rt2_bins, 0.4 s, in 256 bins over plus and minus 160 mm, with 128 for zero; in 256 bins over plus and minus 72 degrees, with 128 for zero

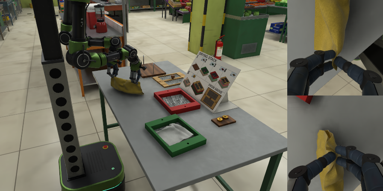R 378 -82 112, -3 -2 -100, -80 -60 3, 0, tips 0 -8 143, 12 9 145, -12 8 145. L 257 82 112, 3 3 -100, -80 -60 -4, 0, tips 0 7 143, 12 -8 145, -12 -8 144. Base. Camera -76 -1428 746, 31 83 -46, 93 -36 -1

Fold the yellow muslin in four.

0 103 110 145 128 128 128 255 128 128 128 128 128 128 128 128 128 101 109 145 128 128 128 255 128 128 128 128 128 128 128 128 128 128 128 128
